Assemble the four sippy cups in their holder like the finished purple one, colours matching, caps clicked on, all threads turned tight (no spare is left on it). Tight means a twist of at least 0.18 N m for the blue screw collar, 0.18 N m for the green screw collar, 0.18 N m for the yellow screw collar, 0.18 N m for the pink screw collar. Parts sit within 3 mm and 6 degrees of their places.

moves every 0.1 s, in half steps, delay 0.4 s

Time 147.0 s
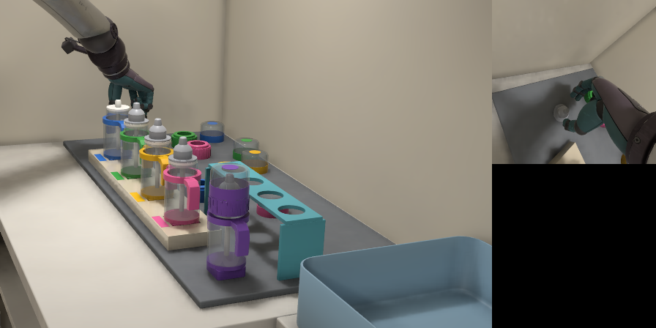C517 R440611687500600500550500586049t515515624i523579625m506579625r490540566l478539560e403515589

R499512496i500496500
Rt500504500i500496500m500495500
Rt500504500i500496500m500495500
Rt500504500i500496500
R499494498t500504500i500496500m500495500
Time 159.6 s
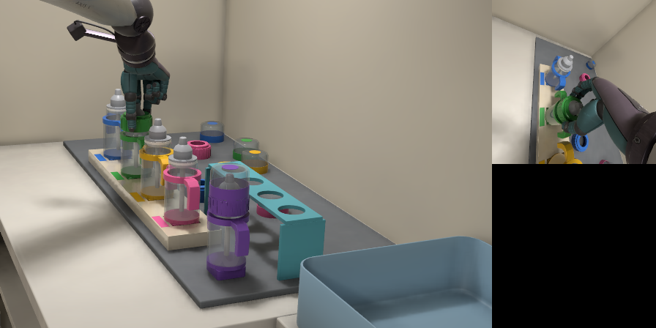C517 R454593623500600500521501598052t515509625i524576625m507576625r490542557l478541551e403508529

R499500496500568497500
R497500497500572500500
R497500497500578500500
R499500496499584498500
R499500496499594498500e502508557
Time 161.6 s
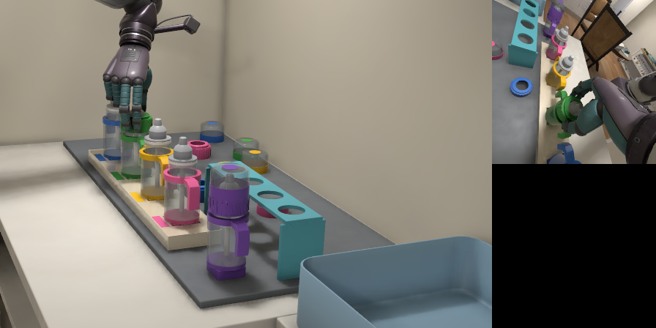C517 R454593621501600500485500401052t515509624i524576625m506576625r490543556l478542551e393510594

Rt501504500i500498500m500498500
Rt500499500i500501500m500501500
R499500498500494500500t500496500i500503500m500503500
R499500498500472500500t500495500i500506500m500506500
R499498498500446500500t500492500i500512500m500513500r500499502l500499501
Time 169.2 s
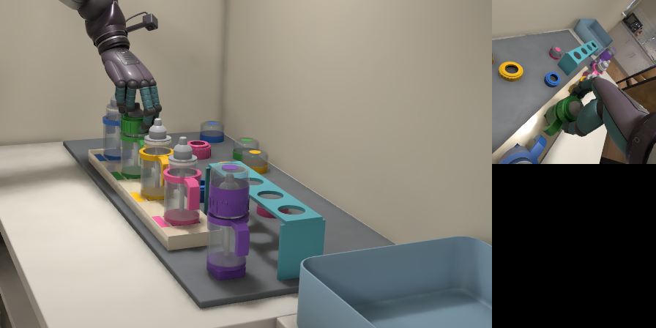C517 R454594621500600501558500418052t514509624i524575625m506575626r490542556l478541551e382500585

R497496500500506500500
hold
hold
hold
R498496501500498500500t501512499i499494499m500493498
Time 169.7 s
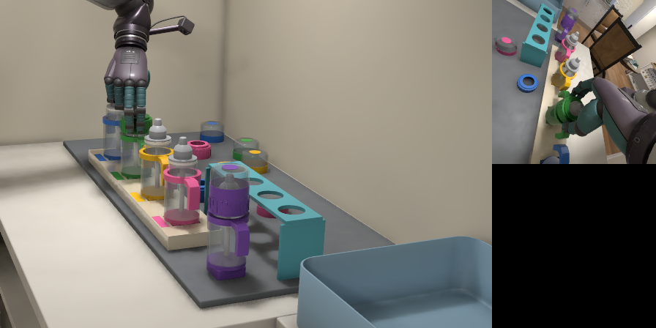C517 R454594621500600500505500400052t514509624i524575625m506576626r490542556l478541551e390508594

Rt500503500i500499500m500498500
Rt500498500i500502500m500502500
R499498498500494500500t500496500i500503500m500503500
R499498498500472500500t500493500i500508500m500508500r500500501l500500501
R500498497500444500500i499512500m500513499r500500503
R500498497500412500500t501499500i499509500m500510499r500499504l500499504
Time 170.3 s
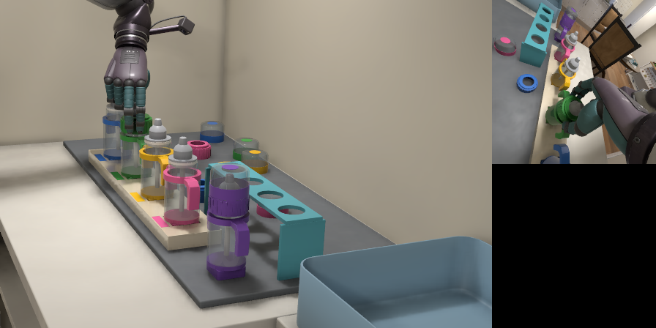C517 R454594621500600500504500400053t514509624i524577625m506577626r490542556l478541551e390508594

R503498497500388500500m500505499r500498507l501497505
R502498499500376500500r500500504l501498506
R502498499500372500500m500499500r500500504
R500498500500372500500t500501500r500500502l500501503
R498498501500372500500r500499503l500500502
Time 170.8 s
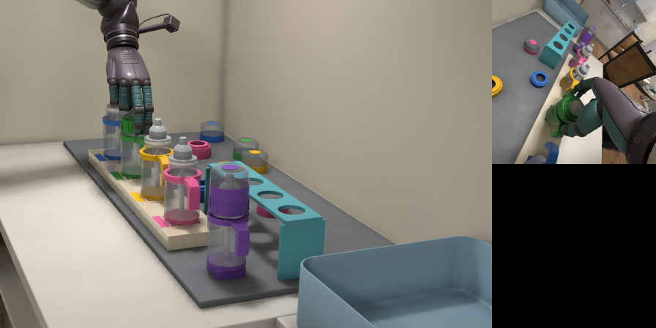C517 R454594621500600500542500409071t515503624i524589625m506590625r490542559l478540553e385504590

R498498501502384499500
R499498498502396499500
R499500498502406499500
R500498500502418499500e522498438
R502498499502426499500
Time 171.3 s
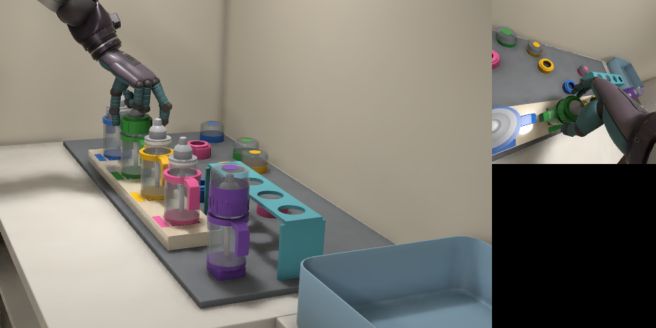C517 R454594622499600499599501486070t515505624i523589625m506589625r490541565l479539559e375494573

R502498499503432500500
R500498497501430502500
R499498498501426502500
R499496498501422502500
R497496500503414500500
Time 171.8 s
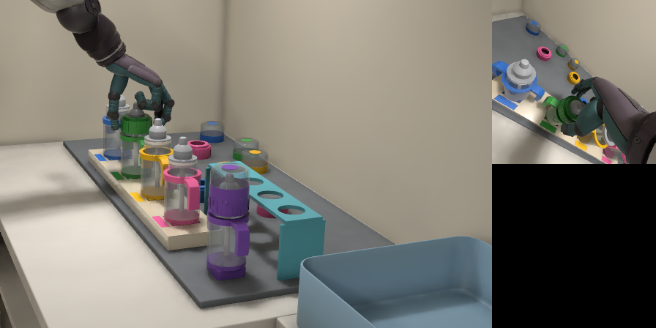C517 R454594622500600499586500551069t515505624i523589625m506589625r490540566l479539559e376492559

R497496500503398500500
R497496500503384500500
R497498497501374502500
R497500497501372502500
R495502497501370502500
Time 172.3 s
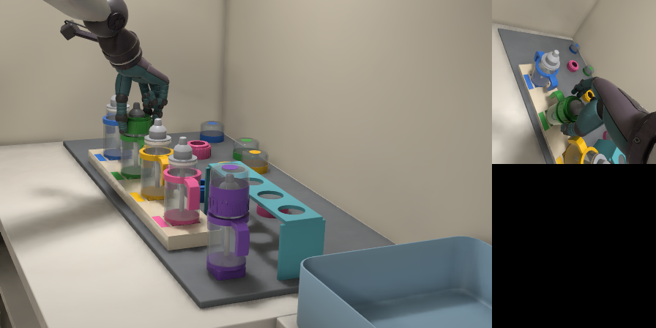C517 R454594623500600499541501591069t515505624i523589625m506589625r490540566l479539559e393500538

R495502497498370501500
R493502498498370501500e578588591
R493502498498376501500
R495502497498392501500
R496502498496416501500
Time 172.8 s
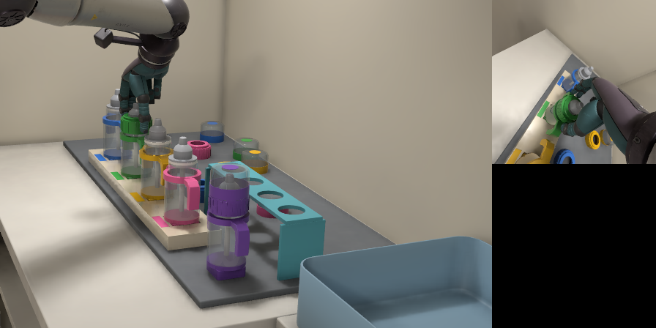C517 R454593622501600501448500585069t515505624i523589625m506589625r490540566l479539559e420526527

R496500498496450501500
hold
R499500498499494498500
hold
hold
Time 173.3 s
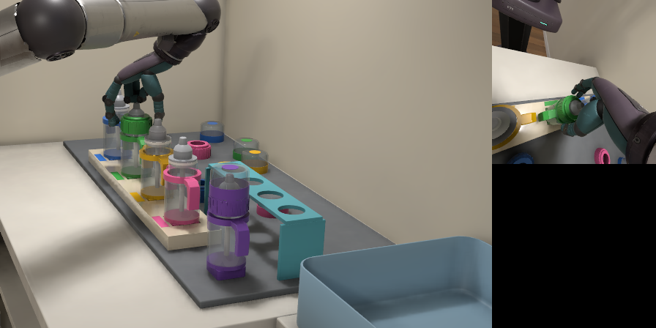C517 R453593622500600501402500519069t515505624i523589625m506589625r490540566l479539559e432540545

R497498500500504500500t500506500i500495500m500495500
R497498500500508500500
Ri500495500m500495500
Rt499500500i500495500m500495500
Rt500499500i500495500m500495500
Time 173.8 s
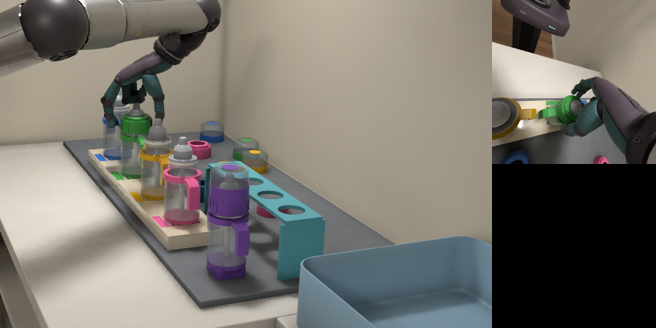C517 R453594622500600501401500513069t515505624i523589625m506589625r490540566l479539559e433541549

Rt500500501i500495500m501495500
Rt500501500i500495500m501495500
R499498498500504500500t500501500i500495500m500495500
R499500498500528500500t500499500i500499500m500495500
R500500500500556500500t500506500i500498500m500498499
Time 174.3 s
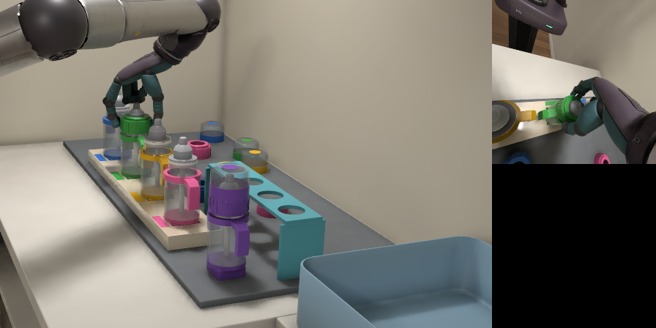C517 R453594622500600500401500517058t515508624i523580625m506580625r490540566l479539559e432541548

R502500499500588500500t501513499i500495499m500496498r500500497l501501498e476472422
R502498499500612500500t502519499i499492499m500493498
R500498500500626500500t502516499l501501497
R500498500500630500500t502518498i499489498m499489498r500500497l501500497
R500498500503630500500
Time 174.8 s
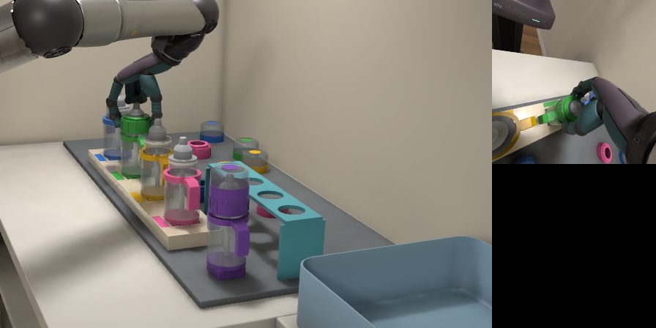C517 R453594622500600500407500537054t514508625i524577625m507576625r490540566l479539559e431539544

R502498499503630500500r500500497l500500498
R500498497502632499500i499490499m500491498r499500497l500500498
R500500497500628500500
R499500498502614499500t503519498r500501497l500501498
R499498498502598499500
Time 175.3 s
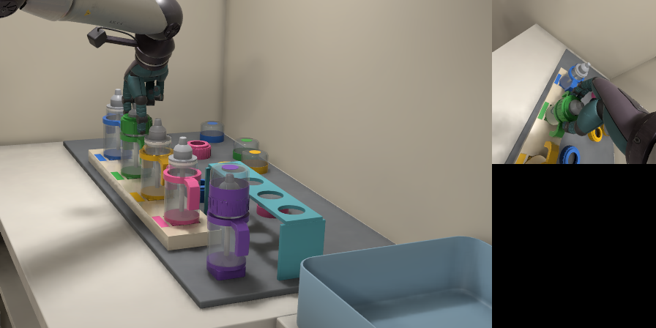C517 R454594623500600499478501597051t514510624i524576625m506575625r491540561l480539555e418524527

R499498496500588497500e401438610
R497498497499580498500t504519498r499501499l500501499e418460596
R497498497500574500500
R497498497500572500500
R497498497499574498500r500501499l500501499
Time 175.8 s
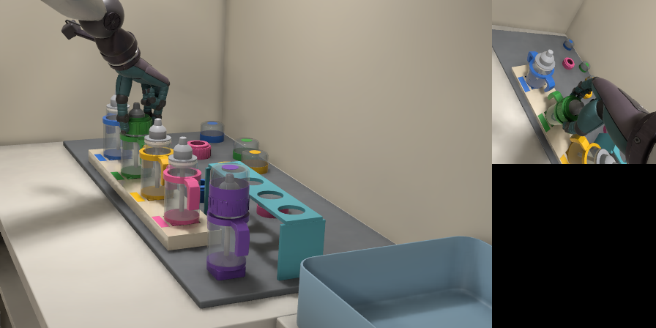C517 R455594622499600500562501579051t513510624i524576625m506575625r490541557l479541552e391498541

R496498498499582498500e473498563
R497496497499592498500
R499498498500604497500
R499498498499616498500
R497498497499626498500
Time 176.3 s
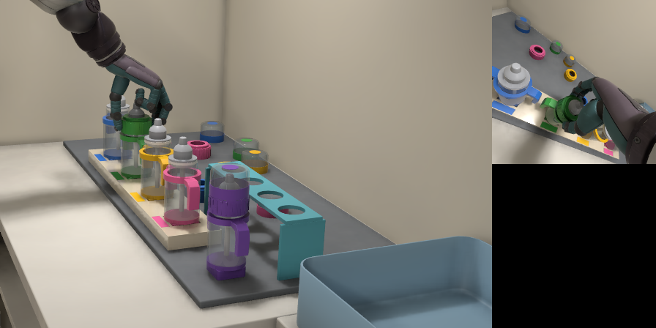C517 R455594622499600500595501531051t514510624i524576625m506575625r490542556l478542551e376492560

R496496498499630498500
R496496498499624498500
R497498500500612500500
R497498500498592501500
R497496500498572501500t508519498r500501500
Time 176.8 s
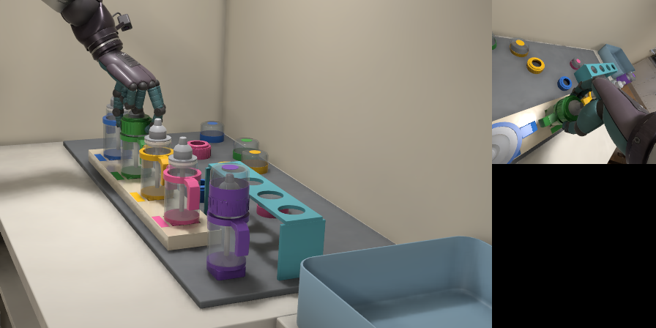C517 R454594621500600501586501449051t514510624i524576626m506575625r490542556l478542551e378495575

R496496498500548500500
R496496498500526500500t513518498m499489497
Rt515518499
hold
Rt516518498i497490498
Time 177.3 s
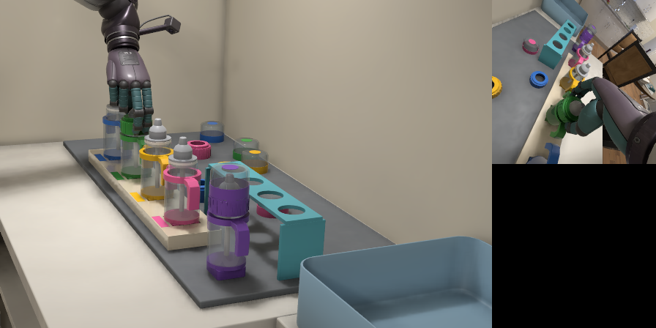C517 R454594621500600500529500404050t508511624i525575626m507576625r490543556l478542551e387504589

hold
Rt508509500i498495499m500495499
Rt499500500i500499500m500499500
R500498500501502502500t499498500i500502500m500502500
Rt500496500i500504500m500504500
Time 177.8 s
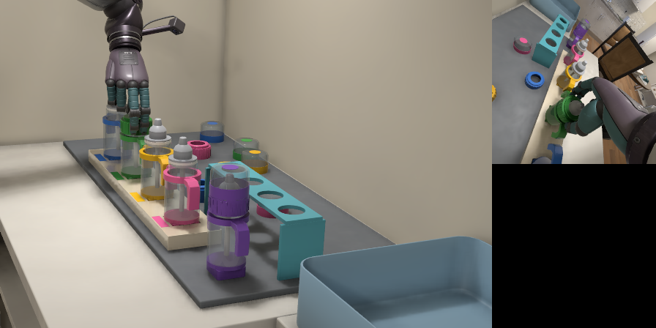C517 R454594621500600499523499403050t509511624i525576626m506576625r490543556l478542551e388505591

R499486498t503490500i500513500m500512500r500499502l500499501
R497462497500502500500t505488500i499519499m500517499r500500504l501498505
R500440497t505494500i499513499m500513499r500499504l500498503
R504430502502498499500t504499500i499504499m500505499r500497504l501498505
R518444516505492496500r500498504l500500503
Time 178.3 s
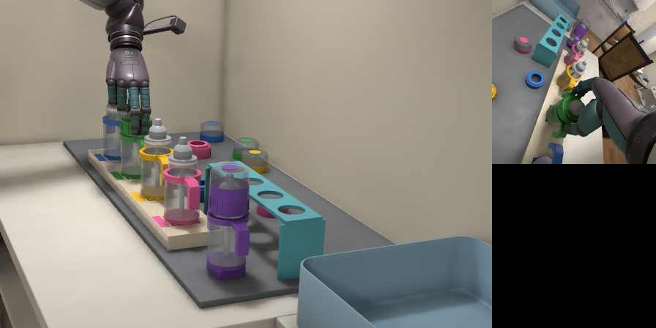C517 R454594621500600500523500403057t508508624i525579626m507580626r490543556l478542551e389506591

R536474538507482497500t502501500r500499505
R556506560509472495500l500500502
R570528575511464494500r500500502
R578540581512460490500r500500501
R580544584513460487500r500500501l501500501
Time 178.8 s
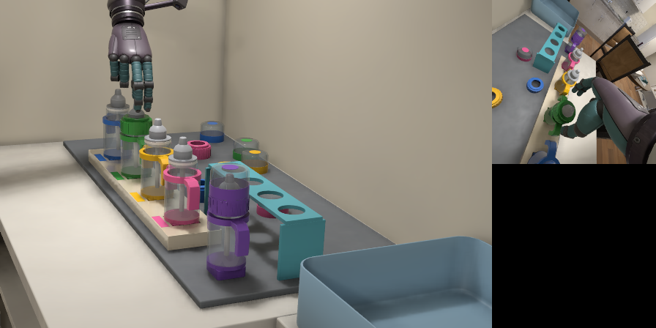C517 R456582623501600501525501403078t514500624i524593625m507594625r490540562l478540557e386503589

R579546585513460487500e545550531
R580546587513460487500
R579546585514458486500l500499501
R580546587513458484500
R580546587512460483500
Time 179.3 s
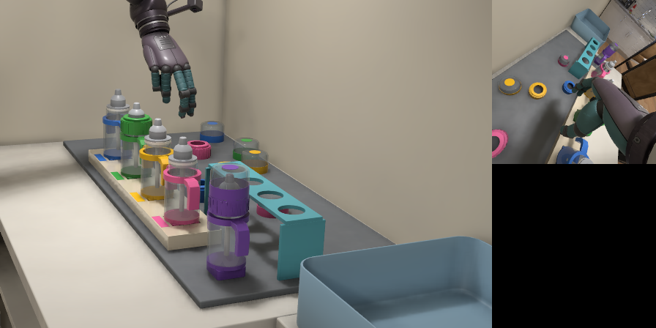C517 R472589641505599510551506414078t515501624i524593625m507593625r490540566l479540559e393511596

R582546586512460483500
R578546581512462483500
R571542576509464482500
R559538563507470484500
R543532547507476487500
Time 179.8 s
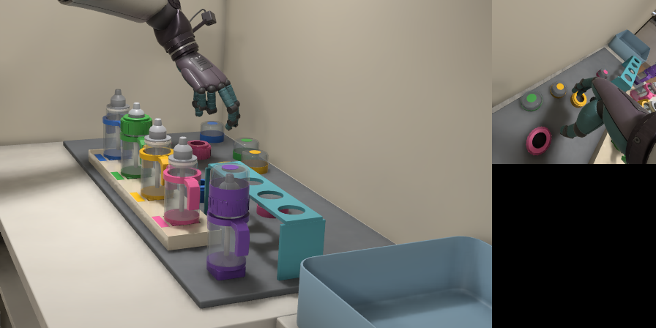C517 R491600662510597521576506435078t515501624i524593625m507593625r490540566l479539560e403525603

R525522528507484492500
R513510513
hold
hold
hold
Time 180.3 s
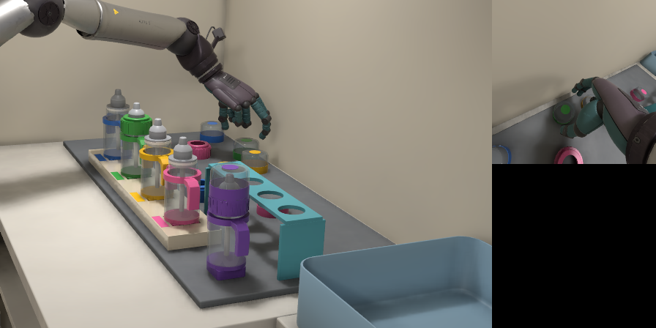C517 R505609677514594530589501455078t515501624i524593625m507593625r490540566l479539560e411542608

hold
R497498497
R497512497t500507500i500492500m500495500
R497534497
R497552497t500507500m500495500
R497552497t500506500i500493500m500495500
R497538497t500506500m500495500
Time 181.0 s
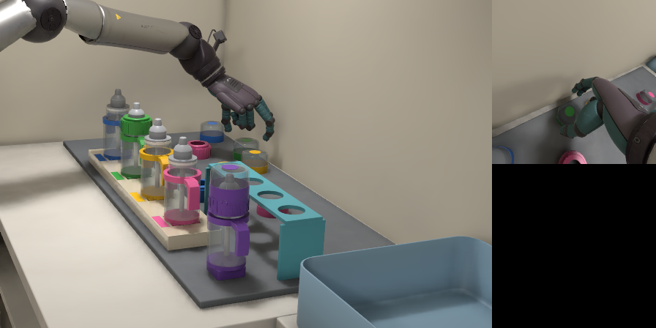C517 R506610678515594531590500457078t515501624i524593625m507593625r490540566l479539560e412545609

Rt500505500i500494500m500495500
Rt500505500i500495500m500495500
R499498498t500505500i500495500m500495500
Rt500499500i500501500m500495500
Rm500495500
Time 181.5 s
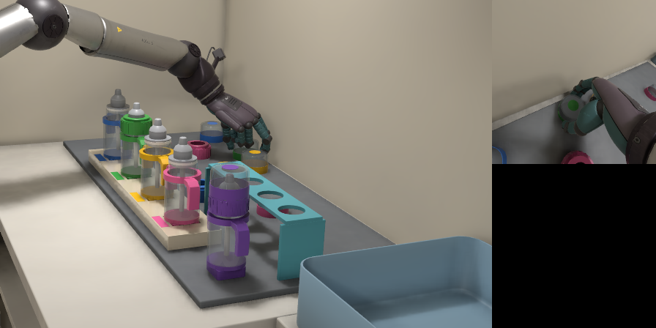C517 R506620678514594531590500457057t515511624i524581625m507585625r490540566l479539560e412548610

Rm500495500
Rt500508500i499497500m500499500l500500499
R495486494499498498500t501520498i499491500m500495499r500500497l500501498
R490464488497492500500t502531494i499486498m499490497l501500497
R476440470497480500500t502529494i499486498m499487496r500500497l501501497e492418461
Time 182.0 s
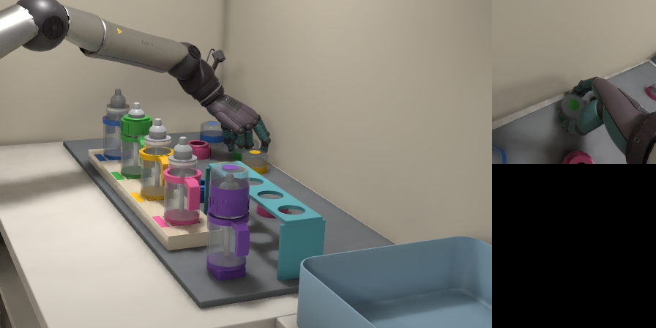C517 R506620678515594531590500457053t515511624i524580625m506578625r490540566l479539560e412549610

R459426449496470501500t502528493i499483497m499485496r500500497e483382434
R441424430496460501500m500485496r500500497l501500498
R430426423496456501500r500500497l500500498
R426430418496456501500i498484497r500500497l500500498
R426432418494456502500
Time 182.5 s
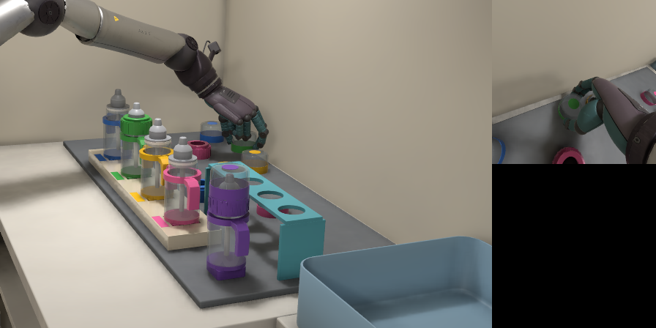C517 R503614675513594531593499464047t515517624i524578625m506578625r490540563l479539557e411542608

R428432417497456503500t503528493r500501497l500501498
R428432417498454504500
R427430415500454503500
R428430417500454503500r499501499l500501498
R426432418503454503500e469466363
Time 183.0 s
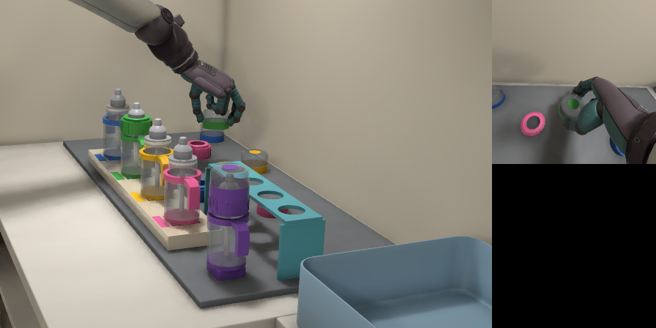C517 R488598658502596529600499496046t515517624i524577625m506577625r490540559l479540554e403513586

R426434418503454503500e469478363
R427440415504456505500r500501499e466488365
R426448414504456505500e466496371
R432472421505458503500
R444506437507462505500
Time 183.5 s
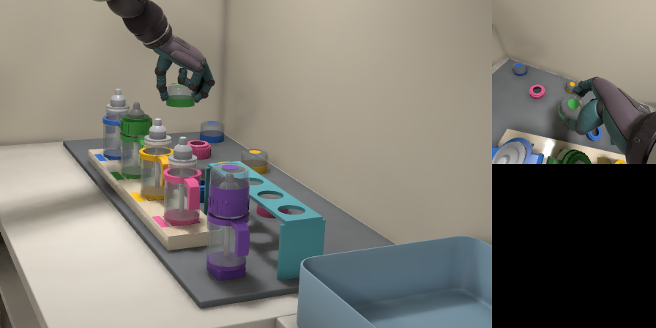C517 R471583640491596528595500531046t515517624i524577625m506577625r490542557l478541551e395499558

R463534458507472505500
R481546477505482503500
R492538491
R497522497
hold
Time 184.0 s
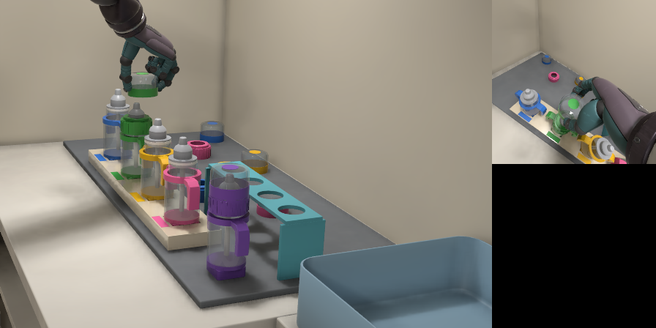C517 R455577623481595526580500559046t515517624i524577625m506577625r490542556l478541551e388499531

hold
hold
R499502498
R499506498501500502500
R499512498
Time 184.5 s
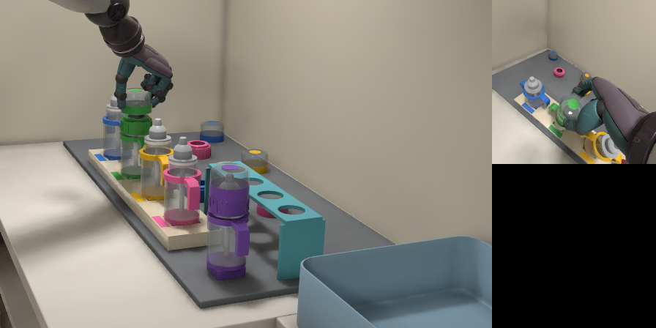C517 R454583621479594527577500564047t515515624i524578625m506577625r490542556l478541551e393503525

R499518498
R497524500
R497526500
R497528500
R496532498
R496532498
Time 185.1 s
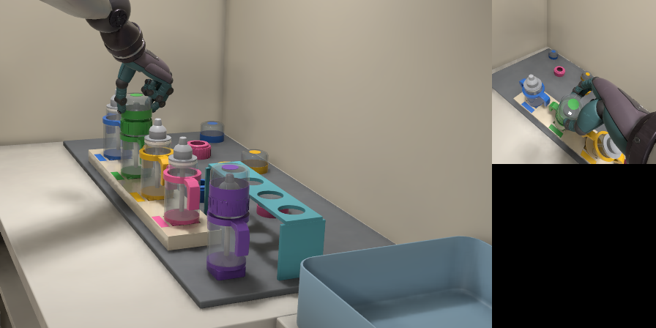C517 R454586621478594527577500564048t515515624i524578625m506578625r490542556l478541551e394504525

hold
hold
hold
R494514499
R494504499
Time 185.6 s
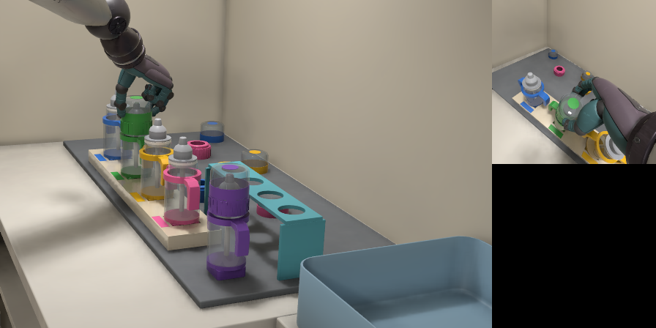C517 R455588621479594528577499564047t517514624i524577625m507576624r490542556l478541551e396504525

R494496499
R494492499
hold
hold
hold
Rt501515498i499492499m500493499
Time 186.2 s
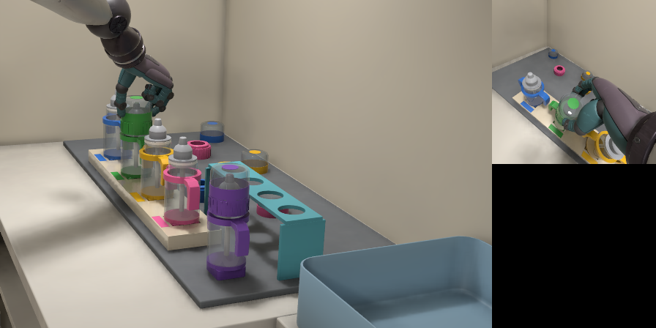C517 R455588621478594527577499564048t517515624i524577625m506577624r490542556l478541551e395504525

R497496500500498500500t501500500i500499500m500499500
Rt500498500i500502500m500502500
R497492500t500496500i500504500m500504500
R497474500t500490500i500510500m500510500r500499502l500499501
R499452498t500484500i500517500m501518500r500497503l500498505
R503434500t500488500i500512500m501513500r500498506l501498505
